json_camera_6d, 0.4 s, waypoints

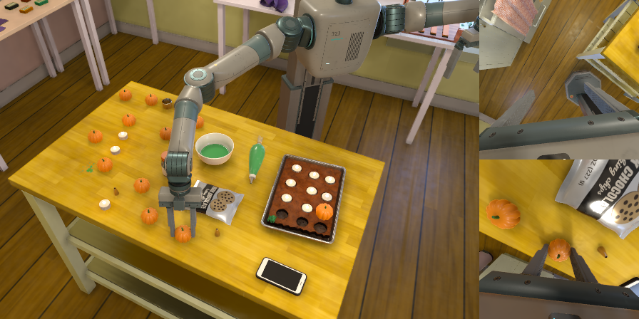R -185 238 1245, -2 87 50, 100 2 1, 55. L 830 -328 1417, -2 71 71, -95 21 -24, 128. Base. Camera 1075, 2 -71 -71
{"right": {"position": [-0.185, 0.238, 1.245], "rotation": [0.005, -0.497, 0.868, 1.000, 0.021, 0.006], "gripper": 0.055}, "left": {"position": [0.830, -0.328, 1.417], "rotation": [0.316, 0.675, -0.666, -0.949, 0.212, -0.236], "gripper": 0.128}, "base": [0.000, 0.000, 0.000]}

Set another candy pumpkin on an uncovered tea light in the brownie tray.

{"right": {"position": [-0.170, 0.214, 1.228], "rotation": [-0.037, -0.499, 0.866, 0.999, -0.011, 0.037], "gripper": 0.053}, "left": {"position": [0.830, -0.328, 1.417], "rotation": [0.316, 0.675, -0.667, -0.949, 0.211, -0.236], "gripper": 0.128}, "base": [0.000, 0.000, 0.000]}
